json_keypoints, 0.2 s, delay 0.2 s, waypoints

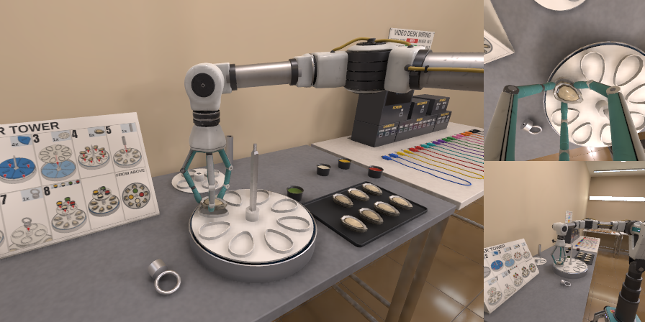R 650 50 900, 1 -1 -100, -89 -46 0, 44, tips 0 -28 199, 25 15 199, -25 14 200. Base. Camera 185 405 1253, 65 -65 -38, -70 -71 1
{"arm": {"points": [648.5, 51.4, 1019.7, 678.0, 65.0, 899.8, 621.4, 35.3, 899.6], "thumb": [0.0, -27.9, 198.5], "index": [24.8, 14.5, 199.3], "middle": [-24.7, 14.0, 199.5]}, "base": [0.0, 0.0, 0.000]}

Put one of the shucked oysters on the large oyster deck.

{"arm": {"points": [648.9, 51.4, 1009.5, 679.8, 65.6, 889.7, 620.7, 34.6, 889.3], "thumb": [0.0, -29.9, 198.5], "index": [26.0, 15.9, 199.3], "middle": [-26.1, 15.2, 199.6]}, "base": [-0.5, -0.4, -0.001]}
